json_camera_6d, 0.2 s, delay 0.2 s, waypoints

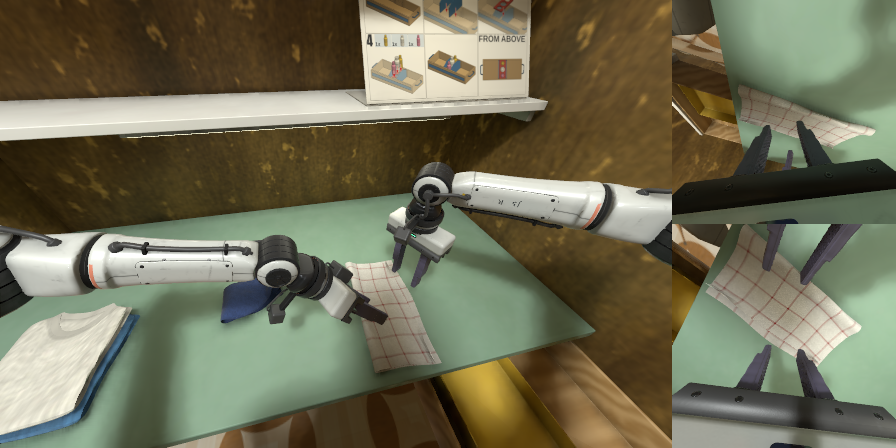R 175 125 562, 2 75 66, -64 -50 59, 47. L 78 184 485, 64 50 58, -51 -29 81, 47. Base. Camera 618, 0 -78 -62
{"right": {"position": [0.175, 0.125, 0.562], "rotation": [-0.772, 0.431, -0.467, -0.635, -0.498, 0.591], "gripper": 0.047}, "left": {"position": [0.078, 0.184, 0.485], "rotation": [-0.574, 0.815, -0.072, -0.512, -0.290, 0.809], "gripper": 0.047}, "base": [0.000, 0.000, 0.000]}

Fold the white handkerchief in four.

{"right": {"position": [0.167, 0.150, 0.535], "rotation": [-0.971, 0.156, -0.181, -0.239, -0.604, 0.760], "gripper": 0.050}, "left": {"position": [0.048, 0.168, 0.509], "rotation": [-0.705, 0.644, 0.297, -0.207, -0.587, 0.783], "gripper": 0.050}, "base": [0.000, 0.000, 0.000]}
